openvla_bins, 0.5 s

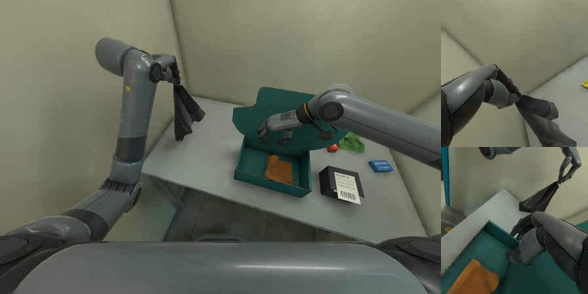R 186 -19 540, 0 58 81, -95 -24 17, 36, tips 17 21 123, 26 73 124, 6 73 125, -15 73 121. L -166 -243 546, 11 27 96, -28 93 -24, 0, tips 15 -45 123, 24 -49 125, 6 -49 125, -13 -48 121. Base. Head 0 54. Camera 640, 0 -58 -81

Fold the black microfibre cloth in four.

128 112 105 128 128 128 96 128 128 128 128 128 128 128 128 128 128 128 128 128 112 105 128 128 128 0 128 128 128 128 128 128 128 128 128 128 128 128 128 128 128 128 128
